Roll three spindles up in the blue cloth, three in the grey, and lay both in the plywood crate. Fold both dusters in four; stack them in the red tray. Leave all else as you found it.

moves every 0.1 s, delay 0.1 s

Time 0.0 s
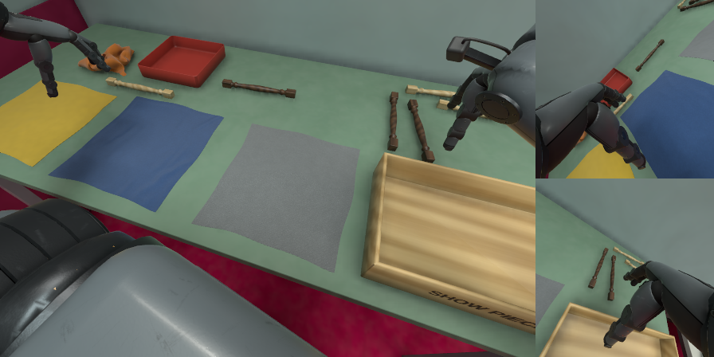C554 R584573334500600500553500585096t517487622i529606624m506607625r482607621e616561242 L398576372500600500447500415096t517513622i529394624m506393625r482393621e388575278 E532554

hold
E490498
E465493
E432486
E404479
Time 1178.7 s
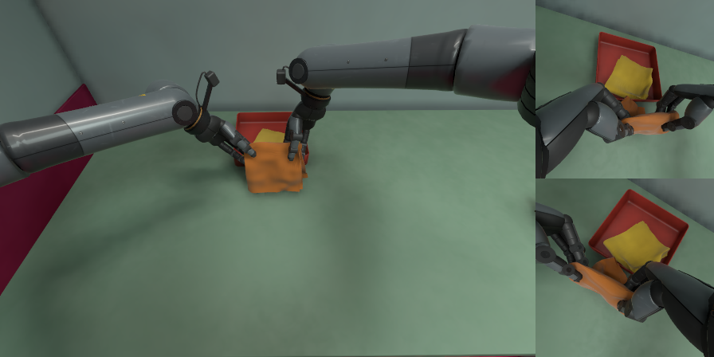C549 R515607363482573435490565576001t517540622i524556624m506558624r487552621e577528305 L489606364578552466508437423000t516466625i524450625m506450626r487452621e395555290 E500549

R500506500502500500500 L499506500501500500500
R500506501504500501500 L500505501505500500500
R500505501507500501500 L501505501507500501500
R501505502509500501500 L500504502509500501500
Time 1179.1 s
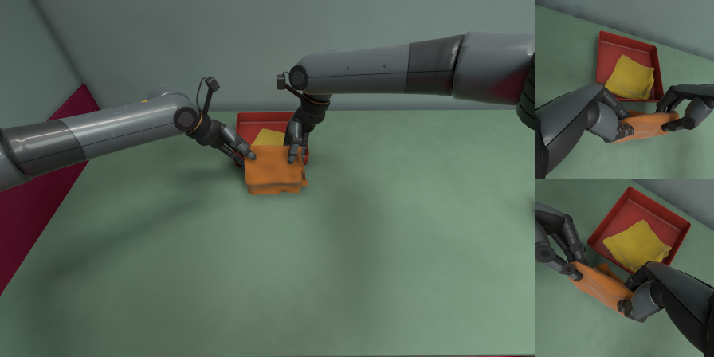C549 R515610363481576437490562578001t517540622i524556624m506558624r487552621e577529306 L489608364578554468509440420000t516466625i524450625m506450626r487452621e395556290 E500549

R501504502510500500500 L500504502510500501500
R500504502510500500500 L500504502510500501500
R500504502510501501500e506490494 L500503501510500500500
R500504502511500501500 L500503501511499500500
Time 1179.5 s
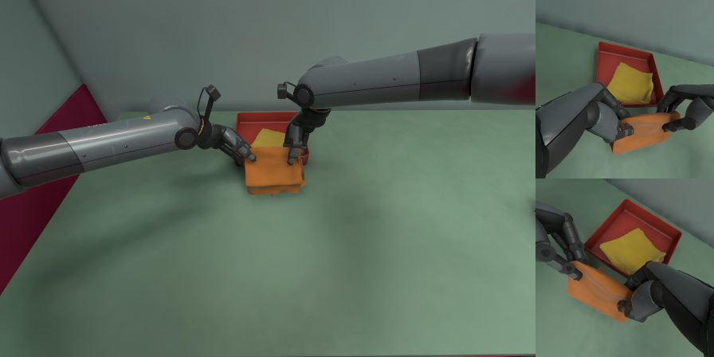C549 R515612365481584449490550586001t517540622i524556624m506558624r487552621e581526304 L489610366577559476509453412000t516466625i524450625m506450626r487452621e393557288 E500549

R501504501511500501500 L500504501511499501500
R501504501510500501500 L500503501510500501500
R500504501509500501500 L500503500509500500500
R500503501508500501500 L500503500508500500500
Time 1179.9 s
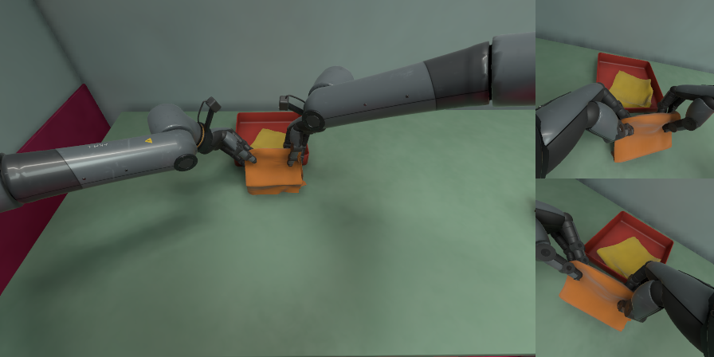C549 R515614366480591463489535593001t517540622i524556624m506558624r487552621e583522301 L489612367576563486510467406000t516466625i524450625m506450626r487452621e391559286 E500549

R500502500506500501500 L500502500506500500500
L500500500504500500500
R500501499501500500500 Le499499499
hold
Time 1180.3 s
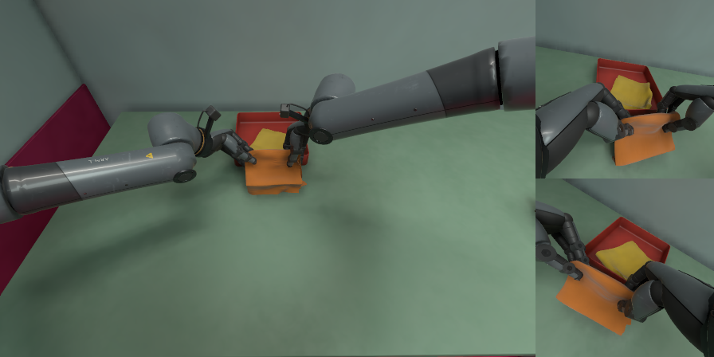C549 R515615366479593469489529595001t517540622i524556624m506558624r487552621e584521300 L489612367576564491510475404000t516466625i524450625m506450626r487452621e390562284 E500549

hold
hold
R500498500501501500500 L500498500
R501495499502501500500 L500495500501501500500
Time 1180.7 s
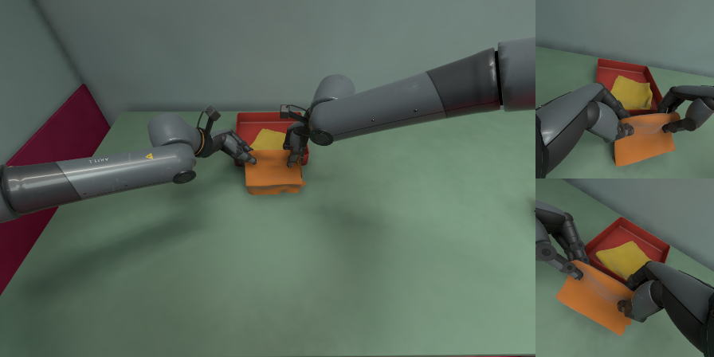C549 R515615366479593470489528595001t517540622i524556624m506558624r487552621e584521300 L489612367576564491510474404000t516466625i524450625m506450626r487452621e390561284 E500549

R501489498504501500500 L500489499503502501500
R500485497506502500500e504487492 L500484498505503501500
R500481497507503500500e505486490 L500481497506504501500
R500479497507503500500e507488490 L500479497506504501500
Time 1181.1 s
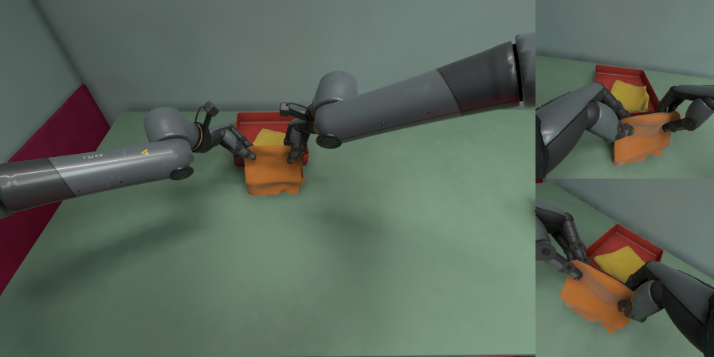C549 R515610366479595477491521597001t517540622i524556624m506558624r487552621e585518298 L489607366575566492507480402000t516466625i524450625m506450626r487452621e389559284 E500549

R501479498507502500500e508490490 L501478499506503501500
R501479499507501500500 L501478500506502502500
R500479500506501500500 L500479500506501502500
R500478501506501501500 L500478500506501501500
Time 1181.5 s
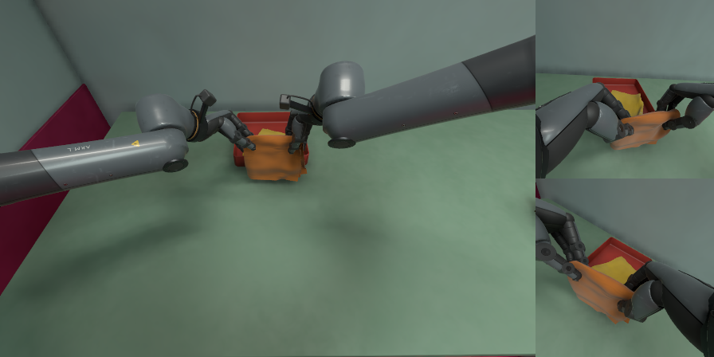C549 R515601365478597488494511599001t517540622i524556624m506558624r487552621e589513293 L489598366573568495503489401000t516466625i524450625m506450626r487452621e388556282 E500549

R500479502506500501500 L499478502506500500500
R500480503505499500500 L500479503506500501500
R500480505505500500500 L500480505505500501500
R500481508505500500500e501494495 L500481507504500501500e501490502
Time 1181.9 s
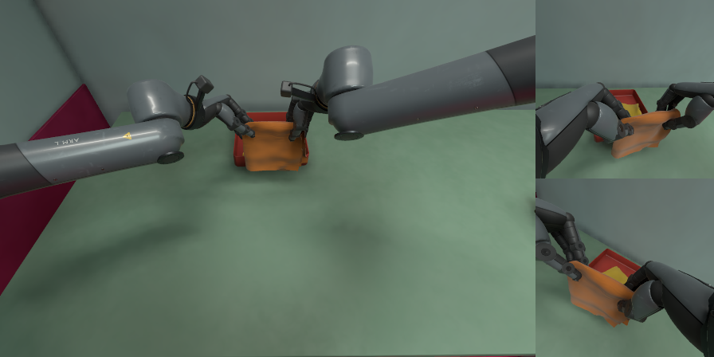C549 R515592367477597497494502600001t517540622i524556624m506558624r487552621e592511290 L489589367572569501503498400000t516466625i524450625m506450626r487452621e387554281 E500549

R500483510504500500500e498494497 L499482509504500502500
R499484512504500500500e497496499 L499484512504500502500
R499486515504500501500e497498501 L500486514504500501500
R500489517504500501500 L499489516504500501500
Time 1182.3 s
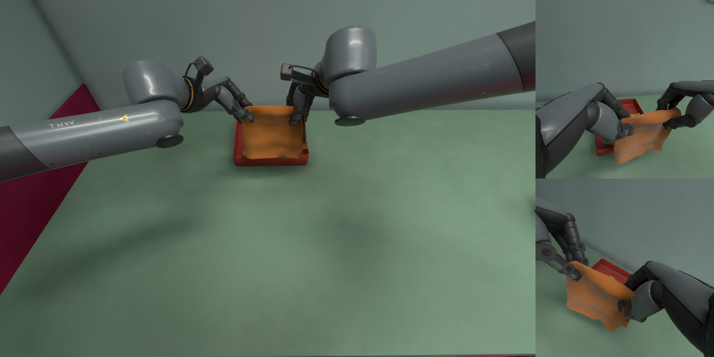C549 R514584372477597503494495600001t517540622i524556624m506558624r487552621e592509289 L489581372570571505503504400000t516466625i524450625m506450626r487452621e388550283 E500549

R500493518504500500500 L500492518504500502500
R499496519503500500500 L499495519503500502500
R499498520503500500500 L499498520503500501500
R499499521504500500500 L499499521504500501500
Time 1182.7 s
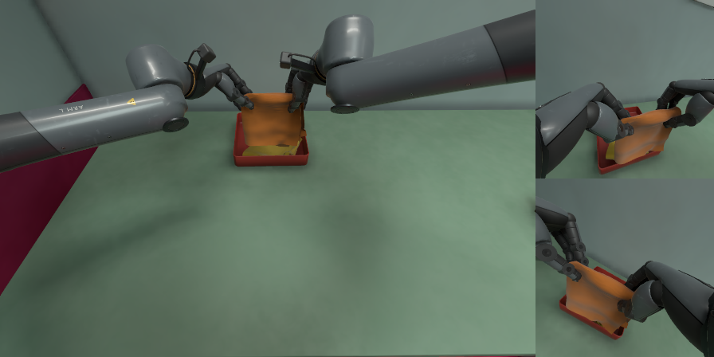C549 R514581380477597508494491599001t517540622i524556624m506558624r487552621e589509291 L488578380569572508503509400000t516466625i524450625m506450626r487452621e391549287 E500549

R499500521504500501500 L499500521504499501500
R499500521504500501500e491505508 L499500521503499501500
R500501521504500500500 L499501521503500501500
R499500521504500500500 L499501521504500501500
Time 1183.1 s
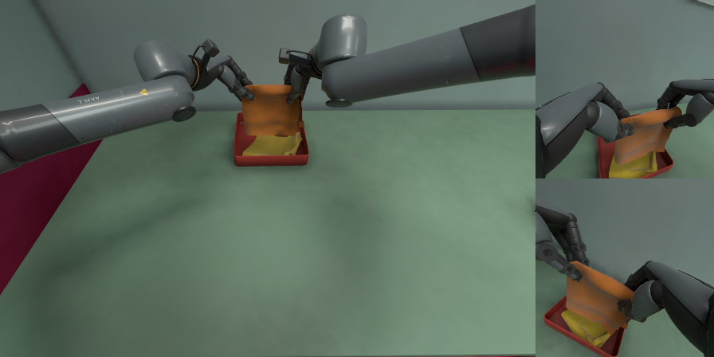C549 R513581390476596513494485599001t517540622i524556624m506558624r487552621e586512295 L488578389567573512503514401000t516466625i524450625m506450626r487452621e395550291 E500549

R499502520503500500500 L499502520503499501500
R500503520503500501500 L499504520503499500500e511501510
R500505520503500501500 L499505521503500500500
R500505521503500500500 L499505520504500500500
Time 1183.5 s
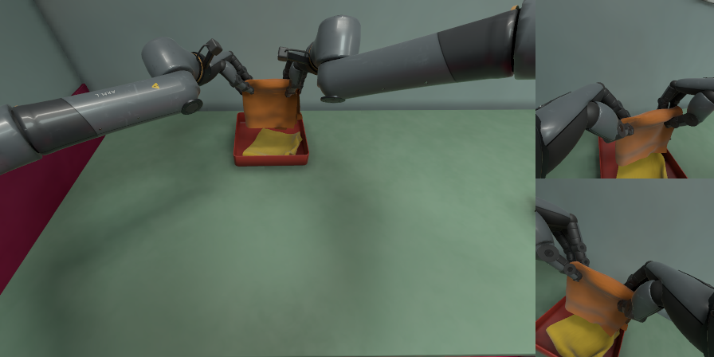C549 R513582399476595517494481598001t517540622i524557624m506558624r487552621e582515298 L488580399567573516503519402000t516466625i524450625m506450626r487452621e400551295 E500549

R499505521504500500500 L499505520
R499506520504501500500 L498506520503499500500
R500506520503501500500 L499506520504500500500
R500506520503500501500e489511508 L500507520503500500500
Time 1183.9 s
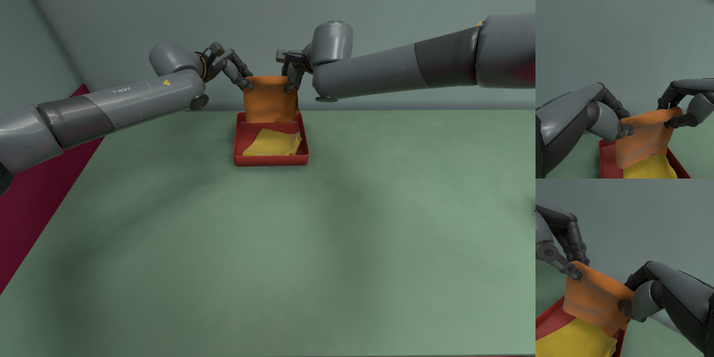C549 R513585408476595522495476597001t517540622i524556624m506558624r487552621e578521303 L487582408567572519503523403000t516466625i524450625m506450626r487452621e405553299 E500549

R499507519503500501500e489513508 L499507520503499500500
R499510517503500500500e490516508 L499509518503499500500
R500510515503500500500e492516507 L499511515502500500500
R500509512e493512505 L500509512502500500500
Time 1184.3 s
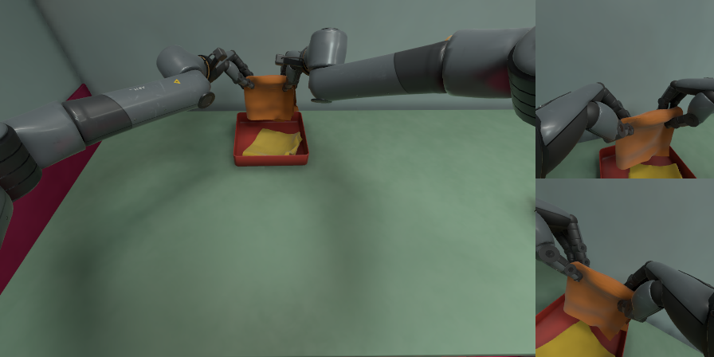C549 R513589416476594525494473596001t517540622i524556624m506558624r487552621e573526306 L487586416567571522503527404000t516466625i524450625m506450626r487452621e411555302 E500549

R500507508e495509503 L500507508
R500504504501500500500e498507502 L499505504
R500502501e499503501 L500501502
hold
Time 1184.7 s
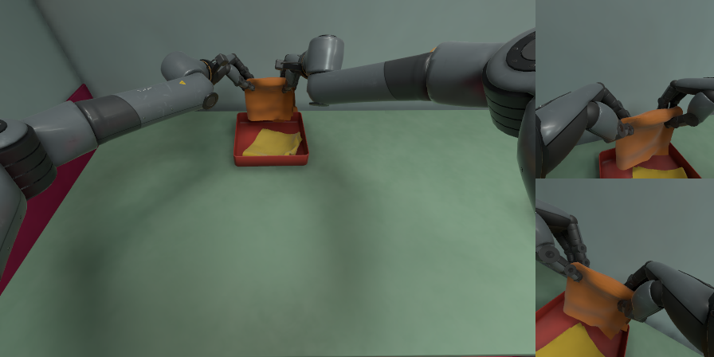C549 R513592420475593527494471596001t517540622i524556624m506558624r487552621e570531308 L487589419567571523503529404000t516466625i524450625m506450626r487452621e415555304 E500549

hold
hold
hold
hold
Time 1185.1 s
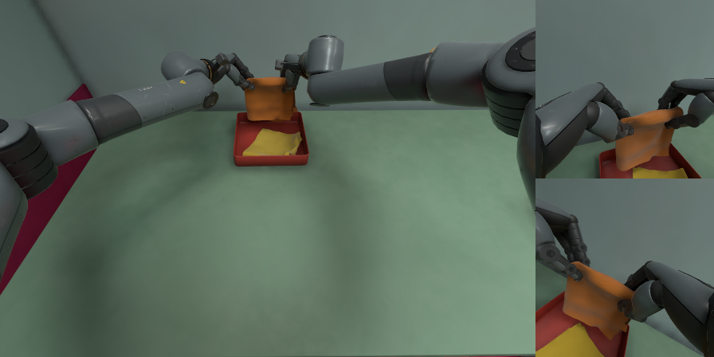C549 R513592420476593527494471596001t517540622i524556624m506558624r487552621e570531308 L487589420567571523503529404000t516466625i524450625m506450626r487452621e415555304 E500549

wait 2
R500500501 L500501500
R500502501 L500502501
R500505502 L500505502
R500507503 L500507502
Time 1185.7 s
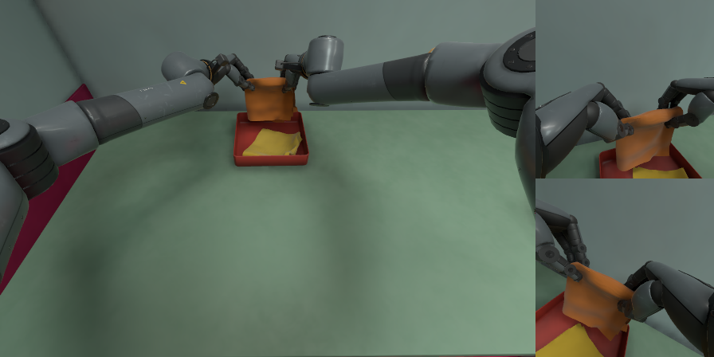C549 R513592420476593527495471596001t517540622i524556624m506558624r487552621e570531308 L487589420567571523503529404000t516466625i524450625m506450626r487452621e416555305 E500549

R499508503501500500500 L499509503
R499509502 L499510503501500501500
R499510501 L500510501
R499510500 L499511500
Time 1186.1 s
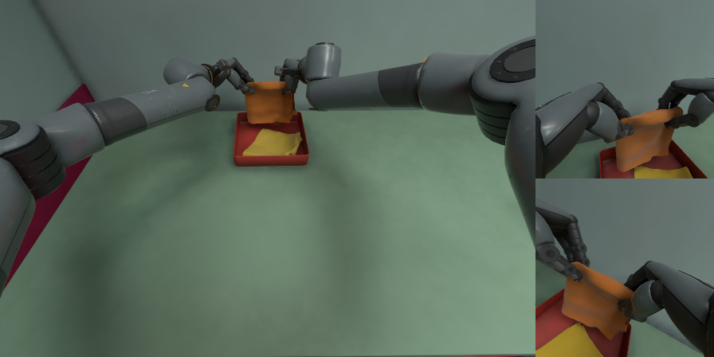C549 R513596421476593527495471595001t517540622i524556624m506558624r487552621e569535309 L487593421566571523502529404000t516466625i524450625m506450626r487452621e418557305 E500549

R500510499 L500510498
R500509497 L500510497
R500509495 L500509495
R501509494 L500508494
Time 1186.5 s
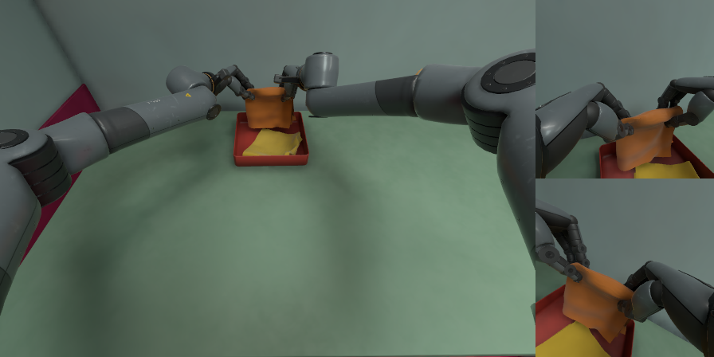C549 R512600421476593528494470595001t517540622i524556624m506558624r487552621e570538309 L487597420566571524502529404000t516466625i524450625m506450626r487452621e418560305 E500549

R501507492 L500507493
R500506491 L500506491
R500505490 L500505490
R500505490 L499505490
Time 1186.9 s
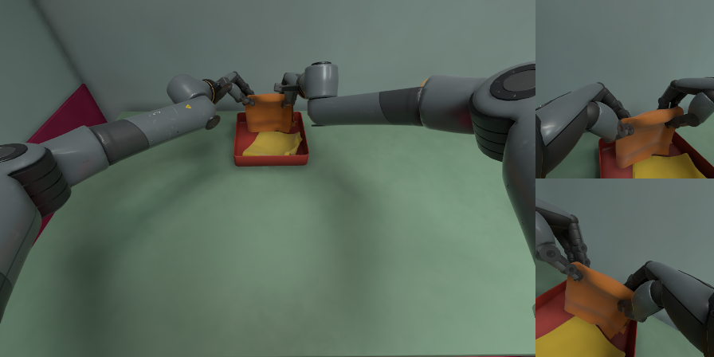C549 R513604418476593528495470595001t517540622i524556624m506558624r487552621e573541309 L487601417566571524502529404000t516466625i524450625m506450626r487452621e415565303 E500549

R500505490 L499505490
R500505490e506498498 L500505490
R500505490e507498497 L500505490
R500505489e509503497 L500505490
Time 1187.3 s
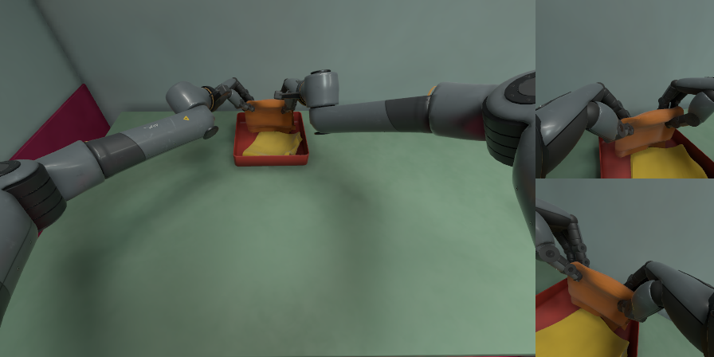C549 R512606413476593528495470595001t517540622i524556624m506558624r487552621e577541308 L487603413566571524502529404000t516466625i524450625m506450626r487452621e412570300 E500549

R501506490e509505497 L500506490
R501506490e507504498 L500505490
R500506490e506502498 L500506490
R500505491 L499506490
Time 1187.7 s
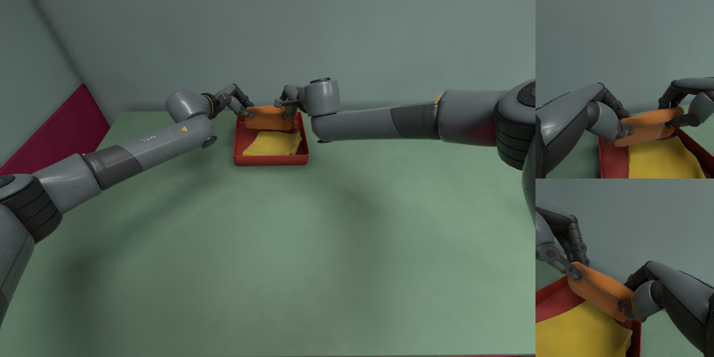C549 R513608409476593528495470595001t517540622i524556624m506558624r487552621e581543307 L487605409566571524502529404000t516466625i524450625m506450626r487452621e409574297 E500549

R500506491 L499506491
R500507490 L500506491
R501507490 L500507491
R501506491 L500506491
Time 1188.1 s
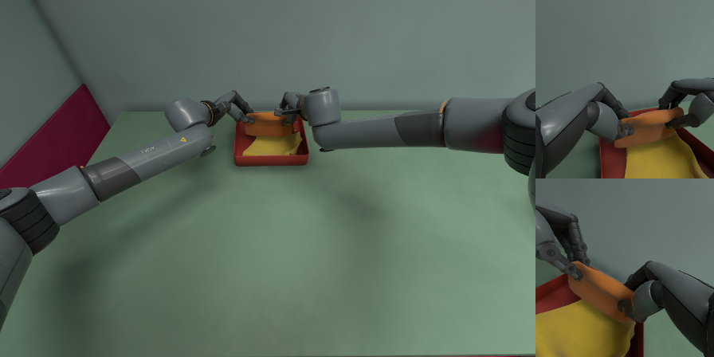C549 R512611405476593528495470595001t517540622i524557624m506558624r487552621e584544306 L487608405566571523502529404000t516466625i524450625m506450626r487452621e408578294 E500549

R500507491 L499506491
R500506491 L499506491
R500506491 L500507491
R501507492 L500507491
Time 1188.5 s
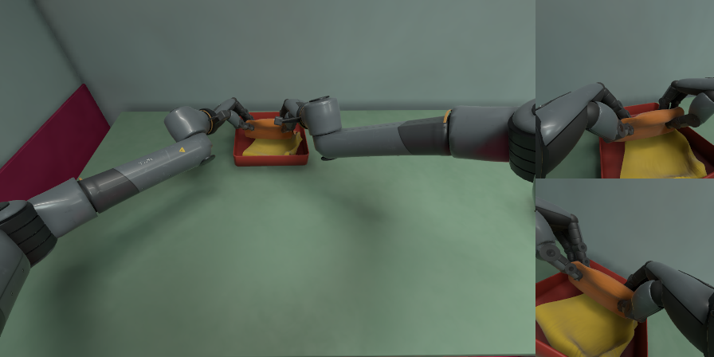C549 R512614401476593528494470595001t517540622i524557624m506558624r487552621e586546305 L487611401566571523502529404000t516466625i524450625m506450626r487452621e406581291 E500549

R501507492 L500507492
R500505493 L500506493
R500504495 L500503495
R501502497 L500502497
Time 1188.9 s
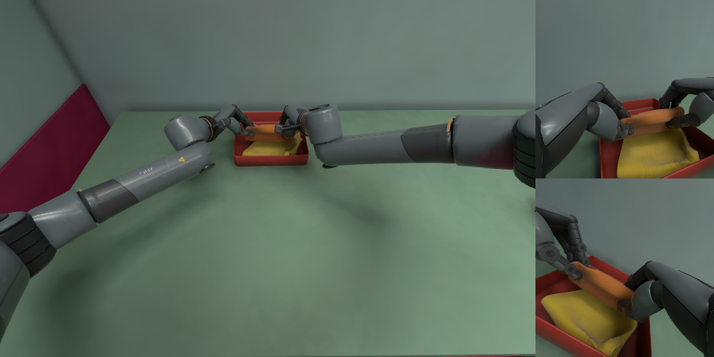C549 R513617398476593528495470595001t517540622i524557624m506558624r487552621e588548304 L487614397566571523502529404000t516466625i524450625m506450626r487452621e405585288 E500549

R501501499
hold
hold
hold
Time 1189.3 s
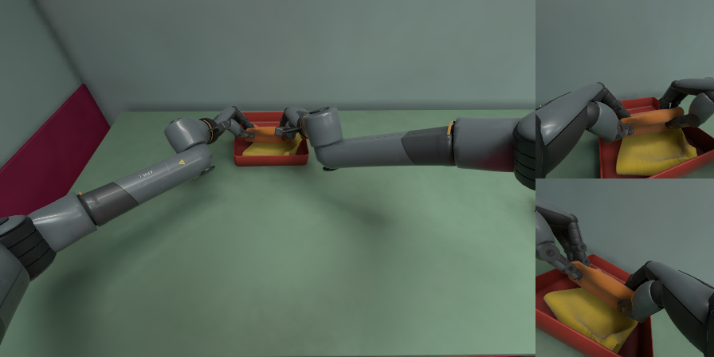C549 R513618397476593528495470595001t517540622i524557624m506558624r487552621e588549303 L487615396566571523502529404000t516466625i524450625m506450626r487452621e405585287 E500549

R500499499t501508497i500495498m500497498r500502500 L499500499t502480493i499510496m500505497r500498500
R500499498499499500500t500496500i500505500m500506500r499510501 Lt501495497i500496500m500492499r499492500
R500500498t500482502i502516501m500515500r498521501 L499500498499499500500t501512499i502482501m500480499r498473502
R500500497499500500500t500477502i502519501m500515501r499516500 L499499497t500519499i502475499m500477500r498473500
R499500496498500500500t500481501m500513500r499509499 L500499497498500500500t500519500i502478499m500485499
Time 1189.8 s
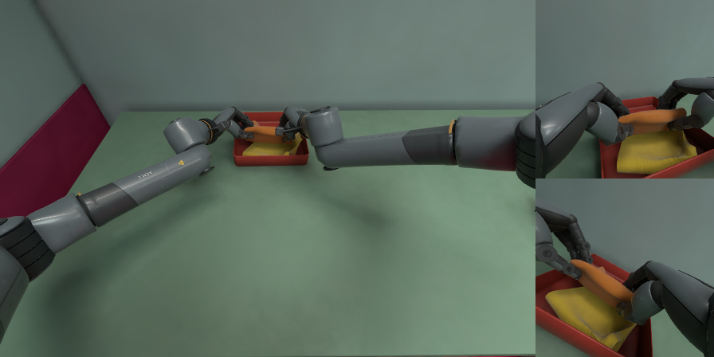C549 R513618396476593527494471596021t517530623i525567624m506568624r486567622e589548303 L487615396566571523503529404016t517470623i525439626m506436625r486435623e405586287 E500549

R500499496497500500500r499507499 L500499497497500500500t500510500i501489499m500491499
R500499496497500500500t500497500m500503500 L501498496497500500500t500503500
R500498496497500499500 L501498496497500500500e495490502
R499497497496500499500r500502500 L500498496497500500500e495489503
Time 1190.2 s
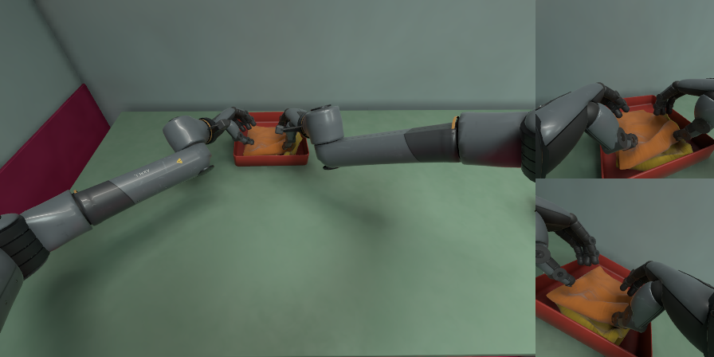C549 R513618394476594523494475597044t517517623i526577625m506577624r485576621e589546303 L487614394566572521503525403044t517484623i526423625m506424624r485423621e404584287 E500549

R499497497496500500500 L500498496497500500500e496491502
R499497497 L500497497497501500500e497493502
R501498497498500500500 L500498498497501500500e498494502
R501499498 L501498498498500500500e499496501
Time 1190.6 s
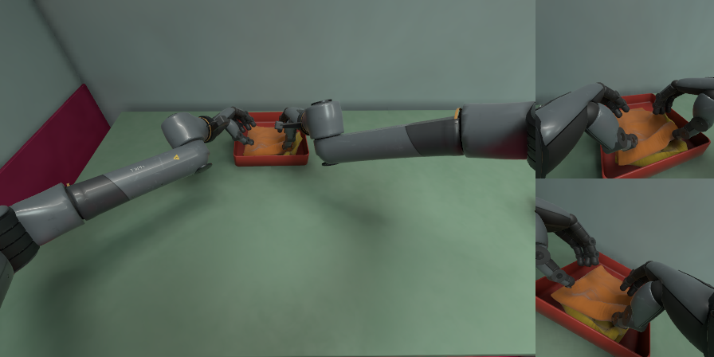C549 R513616393476595519494479598044t517517623i526577625m506577625r485577621e588543303 L487614393566573517503520402044t517484623i526423625m506423624r485423621e402580288 E500549

R500498499 Le499497500
hold
R500500500499500500500
hold
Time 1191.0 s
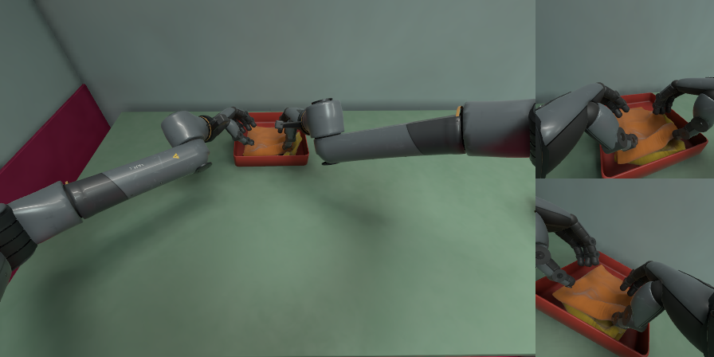C549 R513616393476595517494481598044t517517623i526577625m506577625r485577621e588542303 L487614392566573516503519402044t517484623i526423625m506423624r485423621e401579288 E500549

hold
R500498500 L499497500
R501495500 L498494499
R503491500e500491499 L497491499
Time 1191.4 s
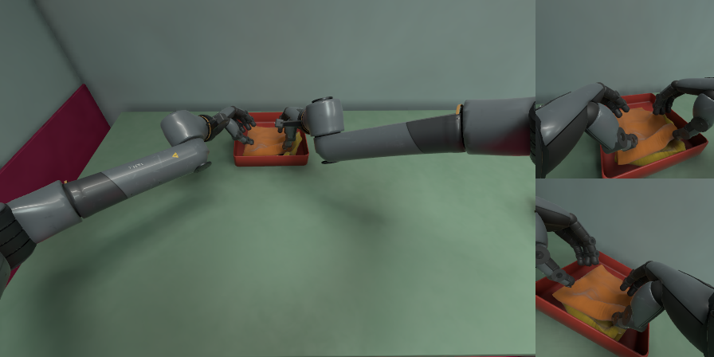C549 R513616393476596517494481598044t517517623i526577625m506577625r485577621e588541303 L487613392566573516503519402044t517484623i526423625m506423624r485423621e401579288 E500549

R504487501501500499500e501489498 L496488500
R506485502e502488497 L495485501499501501500
R509486503500500499500 L493485501499502502500
R512487506500500499500 L491486503499502503500
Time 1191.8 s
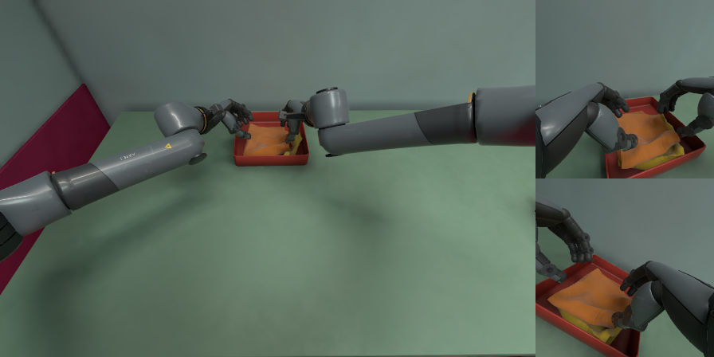C549 R515610393477596518494480598044t517517623i526577625m506577625r485577621e588537302 L485607393566574515502519402044t517484623i526423625m506423624r485423621e399574289 E500549

R514488507 L490488504499501504500
R516491508501500499500 L489489505499502505500
R517491509501500498500 L489491505499502505500
R517491509 L489490506499502505500
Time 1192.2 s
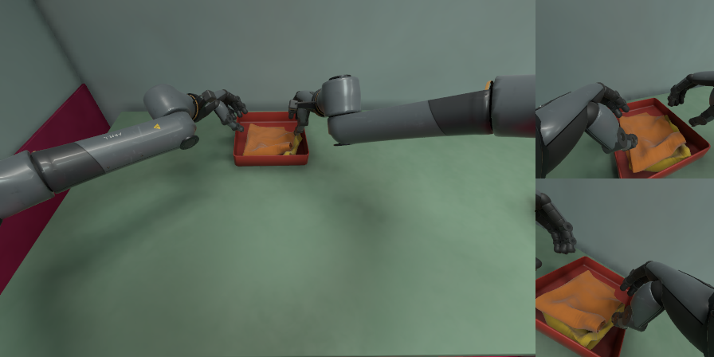C549 R521606397478596518493480598044t517517623i526577625m506577625r485577621e590533301 L480602394562578513498517402044t517484623i526423625m506423624r485423621e397566290 E500549

R516491508500501499500 L489491506499502505500
R516492508 L488490506499503506500
R517492509501500499500 L488490506499503506500
R515493508501500498500 L490491505499502505500
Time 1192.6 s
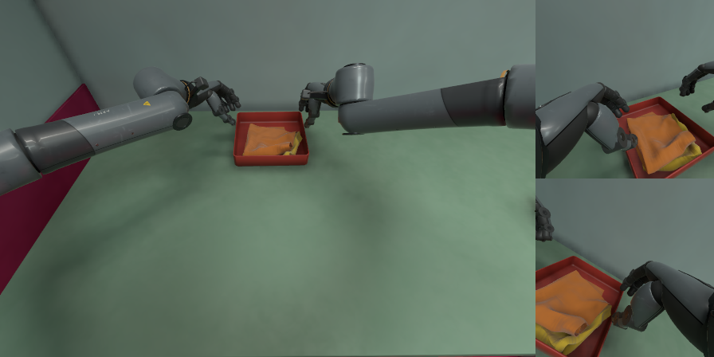C549 R529602400480596519494480598044t517517623i526577625m506577625r485577621e591530300 L475598397555583509493516401044t517484623i526423625m506423624r485423621e397558292 E500549

R513493506 L492494504499501504500
R509494505e498493499 L494495503499501503500e502491501
R505497503 L496496502e501494501
R502499501 Le500497500
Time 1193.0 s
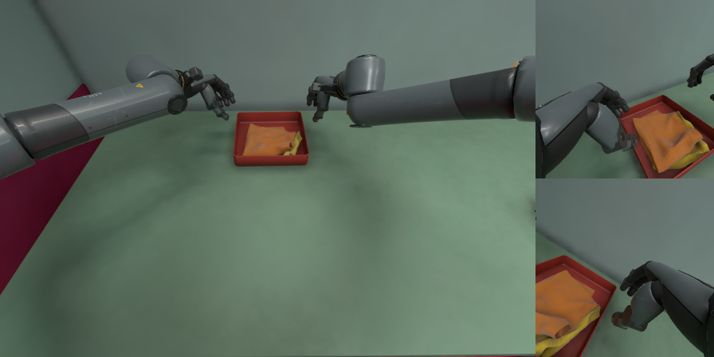C549 R534599403481596519493479598044t517517623i526577625m506577625r485577621e591528299 L471596399551586507491514401044t517484623i526423625m506423624r485423621e398554293 E500549

R501500500
hold
hold
Ri500501500
Rt515505501i501510500m500505501r500501500
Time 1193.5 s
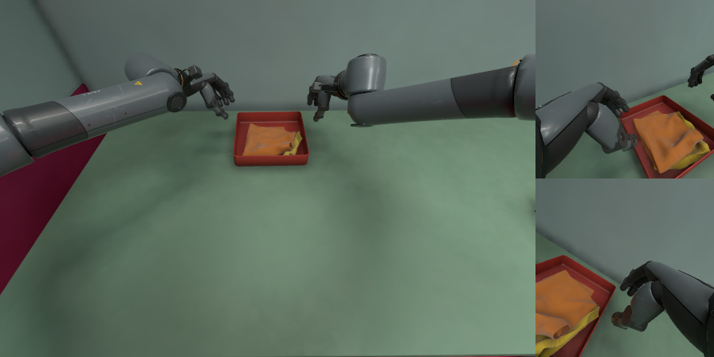C549 R534599403481596519493479598044t517517623i526577625m506577625r485577621e591527299 L471595399551586507491514401044t517484623i526423625m506423624r485423621e398553293 E500549

Rt541527493i503531496m500520503r499512501
Rt552549478i506553482m500544498r497536497
Rt535564461i505548477m500558484r495554485
Rt499563457m500547480r495546480
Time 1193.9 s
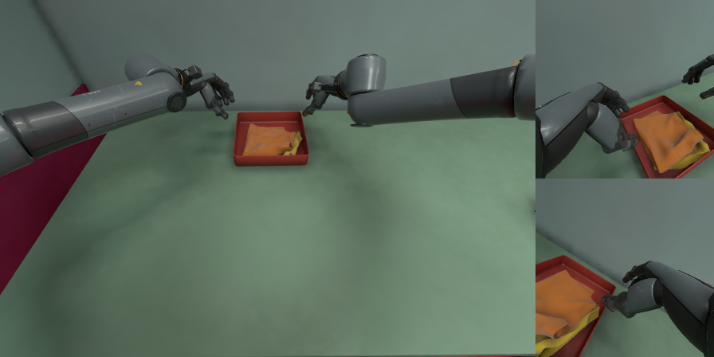C549 R534599403481596519493479598048t559540617i530610620m506600628r483593622e591527299 L471595399551586507491514401044t517484623i526423625m506423624r485423621e398553293 E500549

Ri501511490r498524485
Rt485518488i501506493m500511491r499510492
Rt492505497i501505494m500508492r499507493
Rm500496504
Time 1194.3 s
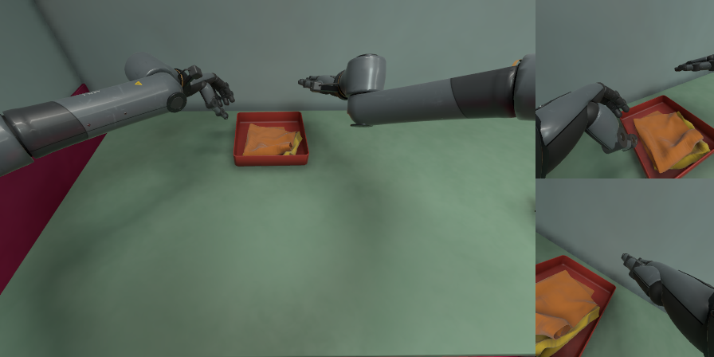C549 R534599403481596519493479598025t561602575i533639600m506647607r479639603e591527299 L471595399551586507491514401044t517484623i526423625m506423624r485423621e398553293 E500549

Rm500494506r500503496
hold
Rm500496503
Rr500500501
